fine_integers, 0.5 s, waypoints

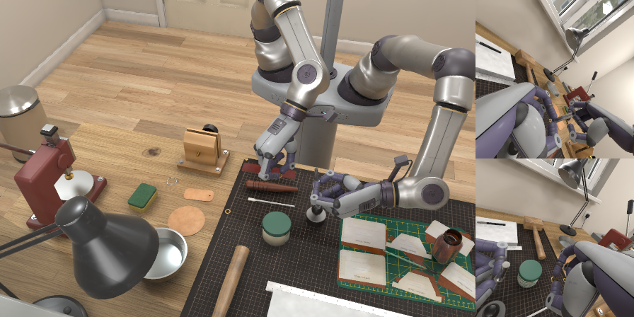R 625 93 122, 15 16 -98, 88 -48 6, 0, tips 18 38 113, 24 62 115, 5 32 80, -11 28 70. L 616 176 144, -26 -96 -9, -96 24 17, 0, tips 16 -40 114, 24 -60 115, 6 -32 78, -11 -28 71. Camera 1287 338 900, -62 -33 -71, -45 89 -2
62540,9252,12188,-26314,-15715,-3324,0,1764,3772,11258,2401,6175,11499,550,3160,7960,-1102,2792,7036,61635,17581,14386,11711,-12847,8534,0,1583,-3986,11358,2384,-5985,11501,550,-3158,7843,-1104,-2830,7115

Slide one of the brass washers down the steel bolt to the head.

60927,13643,17592,-22236,-19786,-4794,0,1742,3896,11139,2403,5683,11188,550,3138,8003,-1090,2809,7063,61619,17623,14392,11721,-12841,8535,0,1783,-4686,10658,2281,-5322,11170,550,-3149,7842,-1099,-2849,7115
